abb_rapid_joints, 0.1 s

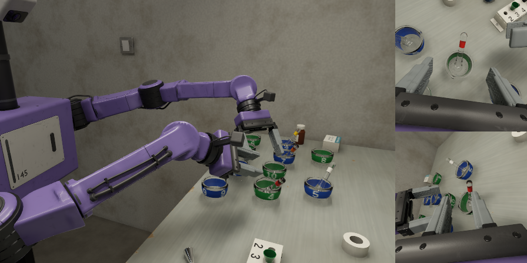R joints 84 20 109 76 48 49 52, 715 43 145, 71 57 -41, 23 -74 -63, 36. L joints 106 25 79 44 106 77 -61, 735 155 131, 37 -52 -77, -81 -58 0, 94. Torso joints 554. Camera 734 -602 429, -23 92 -31, 97 24 1
T_ROB_R: MoveAbsJ [83.9,20.0,109.4,75.7,47.5,48.9,51.8], vmax, fine, tool0;
T_ROB_R: g_MoveTo 35.6;
T_ROB_L: MoveAbsJ [106.2,25.1,78.9,44.5,105.5,77.3,-61.3], vmax, fine, tool0;
T_ROB_L: g_MoveTo 93.7;
Set_torso [554.3];

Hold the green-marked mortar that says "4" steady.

T_ROB_R: MoveAbsJ [83.5,19.1,109.2,74.3,47.6,48.1,51.4], vmax, fine, tool0;
T_ROB_L: MoveAbsJ [105.1,24.4,79.0,43.8,105.6,76.3,-61.3], vmax, fine, tool0;
